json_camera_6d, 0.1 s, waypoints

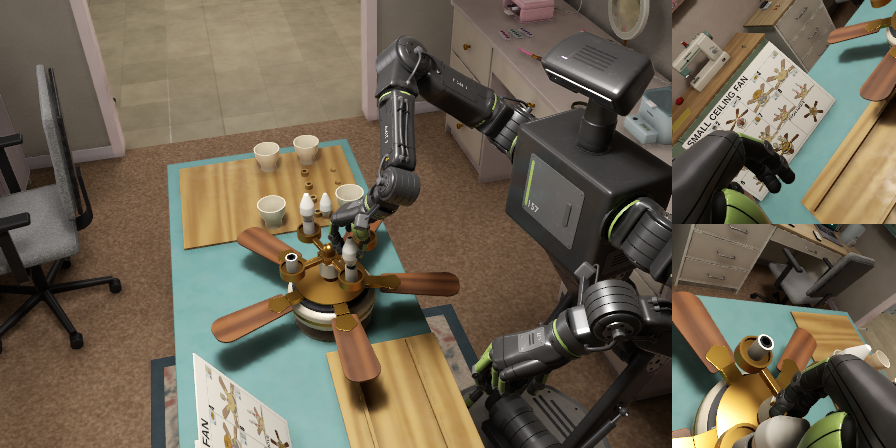R 29 55 1434, 3 78 62, -82 -33 46, 26, tips 14 24 124, 23 65 125, 6 65 125, -10 43 56, -22 42 51. L 266 245 1037, 3 77 63, 98 9 -16, 48, tips 15 -15 124, 24 -78 125, 6 -79 126, -9 -40 66, -22 -39 60. Base. Camera 1220, -4 -78 -63
{"right": {"position": [0.029, 0.055, 1.434], "rotation": [-0.565, 0.529, -0.633, -0.824, -0.335, 0.457], "gripper": 0.026, "thumb": [0.014, 0.024, 0.124], "index": [0.023, 0.065, 0.125], "middle": [0.006, 0.065, 0.125], "ring": [-0.010, 0.043, 0.056], "little": [-0.022, 0.042, 0.051]}, "left": {"position": [0.266, 0.245, 1.037], "rotation": [0.177, -0.627, 0.759, 0.984, 0.087, -0.158], "gripper": 0.048, "thumb": [0.015, -0.015, 0.124], "index": [0.024, -0.078, 0.125], "middle": [0.006, -0.079, 0.126], "ring": [-0.009, -0.040, 0.066], "little": [-0.022, -0.039, 0.060]}, "base": [0.000, 0.000, 0.000]}

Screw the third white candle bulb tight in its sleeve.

{"right": {"position": [0.028, 0.055, 1.434], "rotation": [-0.872, 0.332, -0.361, -0.489, -0.533, 0.690], "gripper": 0.011, "thumb": [0.017, 0.046, 0.118], "index": [0.022, 0.056, 0.122], "middle": [0.006, 0.056, 0.121], "ring": [-0.010, 0.043, 0.056], "little": [-0.021, 0.041, 0.052]}, "left": {"position": [0.265, 0.245, 1.037], "rotation": [0.175, -0.628, 0.758, 0.984, 0.087, -0.155], "gripper": 0.049, "thumb": [0.015, -0.014, 0.124], "index": [0.024, -0.078, 0.125], "middle": [0.006, -0.079, 0.126], "ring": [-0.009, -0.040, 0.066], "little": [-0.021, -0.038, 0.058]}, "base": [0.000, 0.000, 0.000]}
